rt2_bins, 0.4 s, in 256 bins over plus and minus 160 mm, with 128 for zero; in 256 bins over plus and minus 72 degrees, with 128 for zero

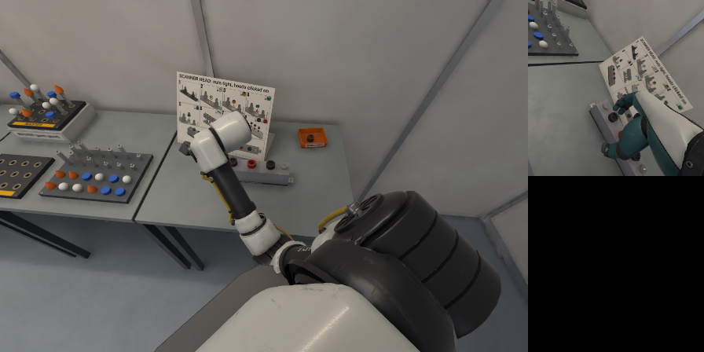R 468 -253 1028, 1 0 -100, 96 -29 1, 65, tips 15 7 124, 24 87 125, 6 87 125, -10 42 65, -22 39 59. Base. Head -41 53. Camera 47 -51 1539, 45 -40 -80, -66 -75 0

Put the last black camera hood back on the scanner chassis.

0 126 130 129 128 128 128 82 128 128 128 128 128 128 128 128 128 128 127 129 129 128 129 128 128 128 128 128
